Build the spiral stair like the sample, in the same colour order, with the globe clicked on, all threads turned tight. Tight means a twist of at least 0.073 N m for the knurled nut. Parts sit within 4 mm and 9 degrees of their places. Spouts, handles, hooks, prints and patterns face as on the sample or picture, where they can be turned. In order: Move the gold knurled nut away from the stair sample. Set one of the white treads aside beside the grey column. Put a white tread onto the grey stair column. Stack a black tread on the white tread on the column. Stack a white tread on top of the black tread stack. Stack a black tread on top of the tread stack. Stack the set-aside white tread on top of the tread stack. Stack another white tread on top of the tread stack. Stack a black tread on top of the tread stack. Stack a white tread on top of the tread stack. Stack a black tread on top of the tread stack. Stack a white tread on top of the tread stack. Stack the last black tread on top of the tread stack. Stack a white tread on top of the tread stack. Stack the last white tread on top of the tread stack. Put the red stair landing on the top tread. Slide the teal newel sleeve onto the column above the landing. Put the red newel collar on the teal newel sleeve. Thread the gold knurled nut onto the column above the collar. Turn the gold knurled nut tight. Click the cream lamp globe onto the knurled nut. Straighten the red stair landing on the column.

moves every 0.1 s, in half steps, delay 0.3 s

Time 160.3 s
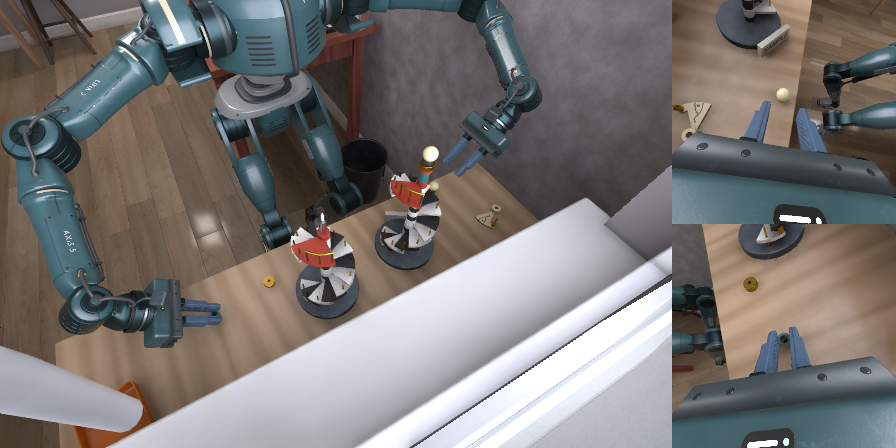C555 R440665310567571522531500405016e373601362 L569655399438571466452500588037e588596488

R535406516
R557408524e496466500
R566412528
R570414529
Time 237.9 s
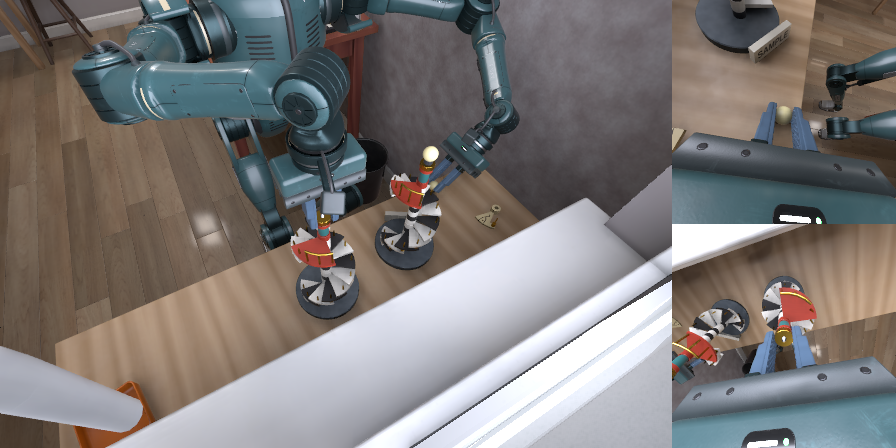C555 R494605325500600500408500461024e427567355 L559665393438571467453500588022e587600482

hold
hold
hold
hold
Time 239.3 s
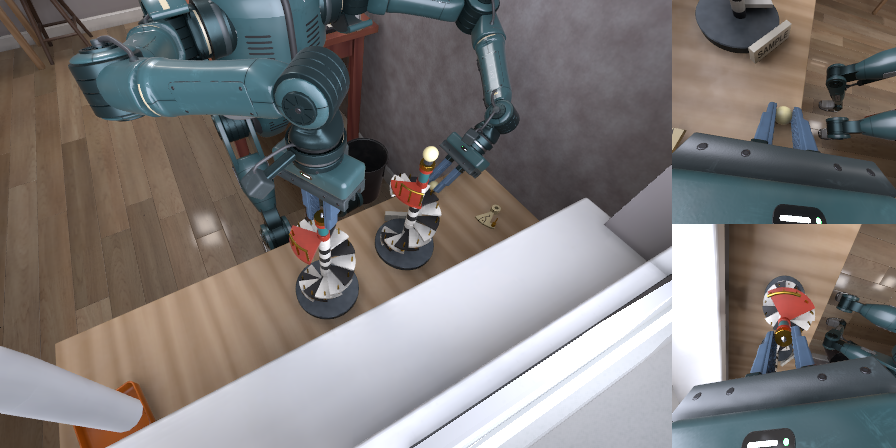C555 R494605325500600499421500562022e427566355 L559665393438571467453500588022e587600482

hold
hold
hold
R501504498
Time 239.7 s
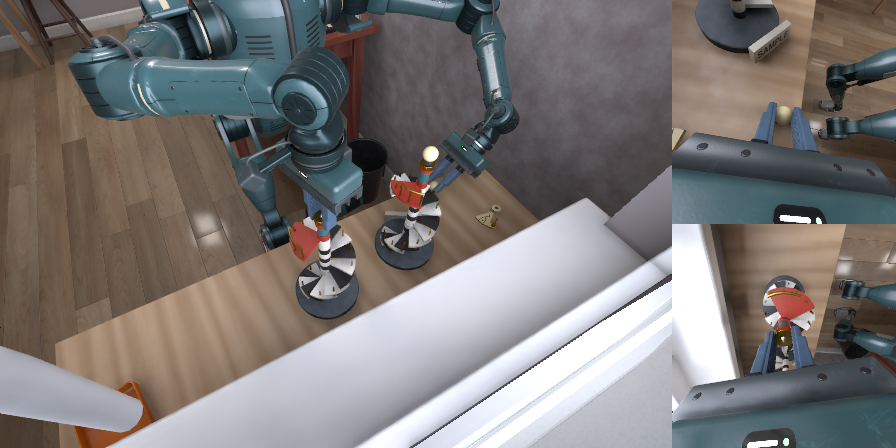C555 R494605325500600500431500572022e427566355 L559665393438571467453500588022e587600482

R501500498
hold
hold
R500500500500500500515
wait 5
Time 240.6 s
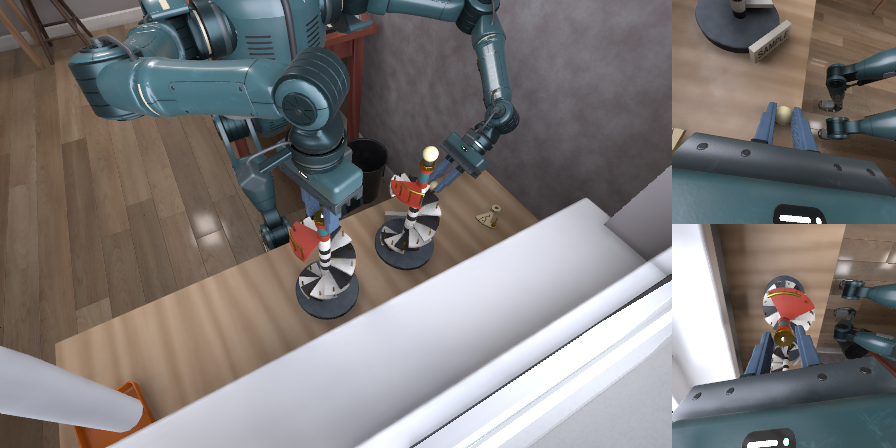C555 R494605325500600500431500572036e427566355 L559665393438571467453500588022e587600482

R500488500 L500488500
R499474502 L498470499
R491458512 L497442497500498500500
R477454525 L490422492
R454470546 L473414481500496500500
R436490565 L455416466500496500500
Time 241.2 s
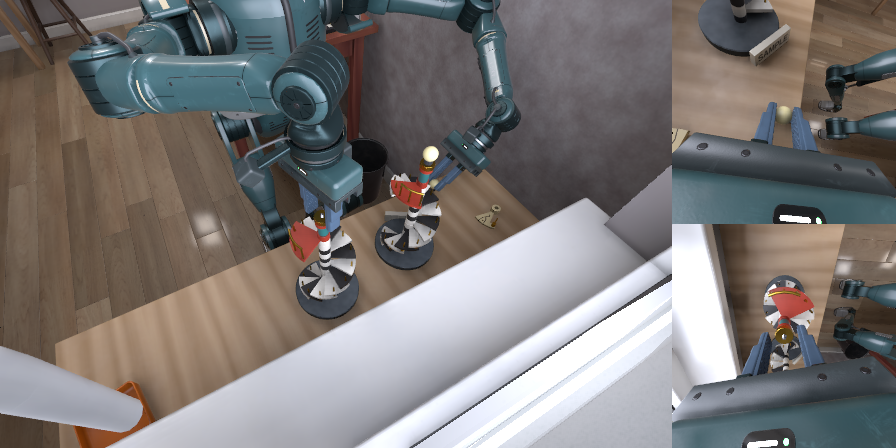C555 R494602325500600500431500572037e427565355 L559662393438571467453500588022e587599482

R426500574 L444418457500494500500e500464472
R425502578502500501500e410498506 L443420454500492500500e496460466
R426502579 L443422454499492502500e494464461
R429500578 L443420454499494502500e491460458
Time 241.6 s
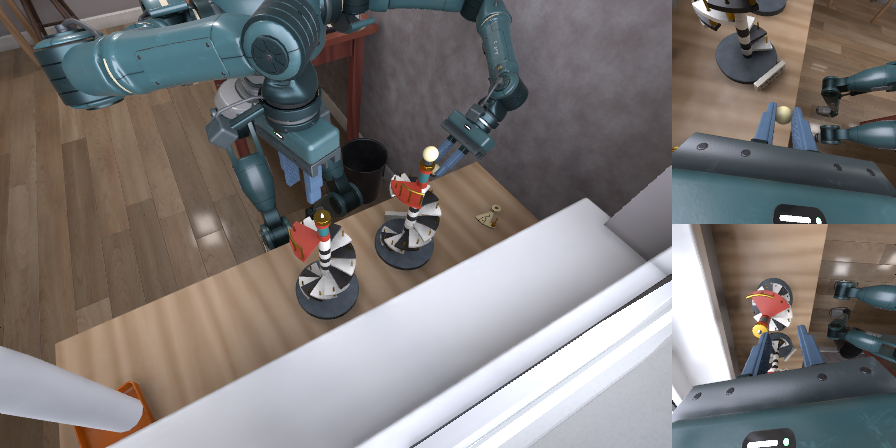C555 R485596334500600499431501572037e416562355 L554645389439571465451500587022e588593482

R434500571 L443422454500492500500e488460454
R439500562 L441422453500492500500e485460456
R454502546 L439426448500490500500e479456449
R471502530 L440430444500490500500
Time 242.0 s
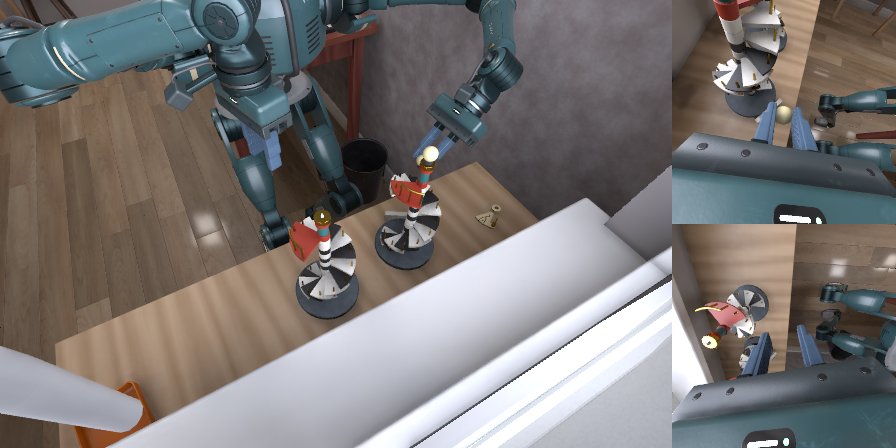C555 R469596350500600499431501572037e398562357 L542628379440571462446500584022e587584474

R488500515 L440436440498488499500
R498500506502500501500 L437440435497484501500
L434450432499482502500
L434458427499482502500
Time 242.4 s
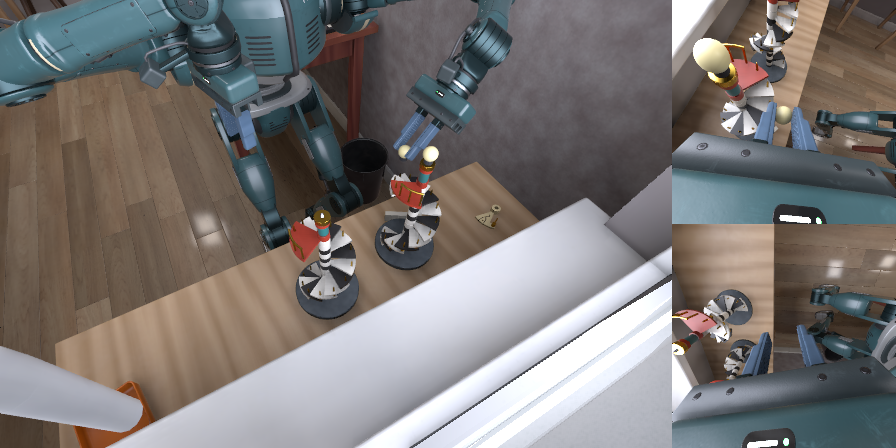C555 R460596360500600499431501572037e388563359 L529612368443571459441500581022e582575463

L435464423500480500500e439454436
L436470422498478499500
L440476423498478499500
L448482430500480500500
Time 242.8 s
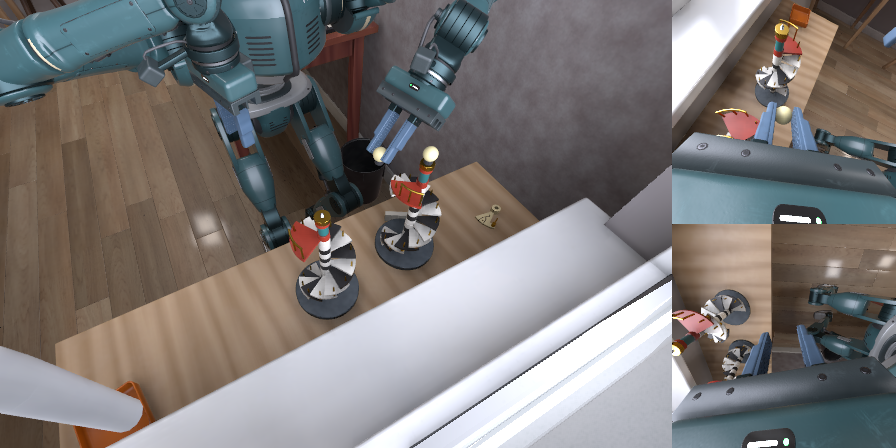C555 R459596361500600499431500572037e388563359 L515601353448571452431500573022e573566449

L462488449500484500500
L477492470498490499500
L492496486
hold
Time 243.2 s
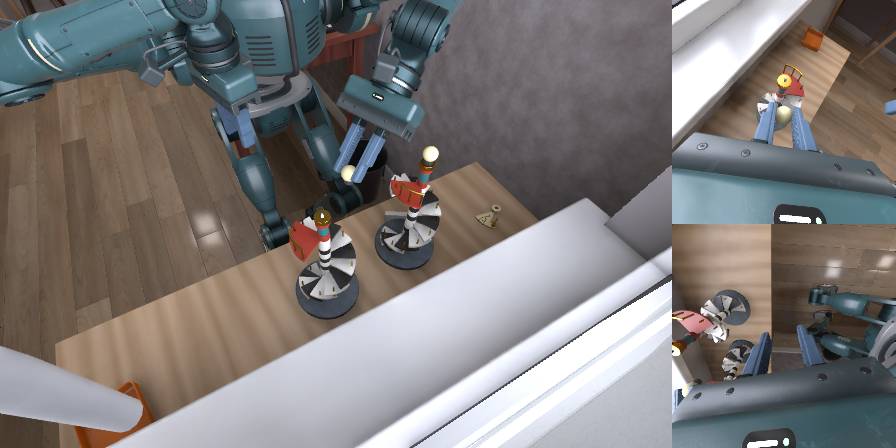C555 R459596361500600500431500572037e388563359 L502596337457571445421500561022e558559436

L500502500
hold
hold
L493502491
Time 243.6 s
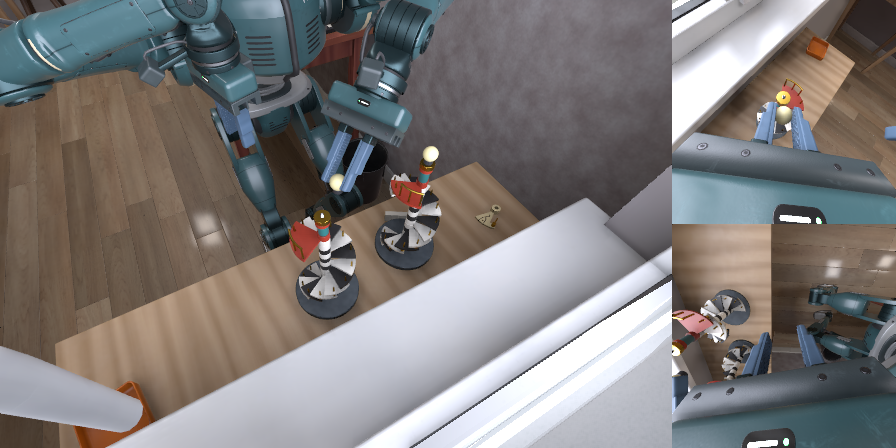C555 R459596361500600500431500572037e388563359 L500595333459571442418500558022e554557433

L485504479
L478504468
L475504465
L480506473
L488508482
